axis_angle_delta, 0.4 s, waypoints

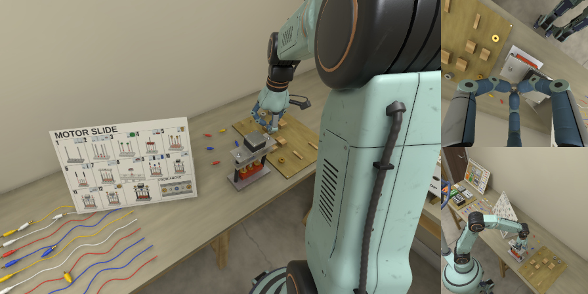R 382 -244 230, -1 0 -100, -1 100 0, 14, tips 0 -16 132, 13 7 132, -12 7 132. Base. Camera 39 166 696, 56 -37 -74, -55 -84 0

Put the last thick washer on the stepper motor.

position: -0.6 -1.1 -3.2; rotation: -1.00 0.07 0.03 0.4; gripper: 0.0; thumb: 0.0 1.0 -0.7; index: -1.1 -1.0 -1.0; middle: 1.1 -0.8 -0.8
base: 0.0 0.0 0.0
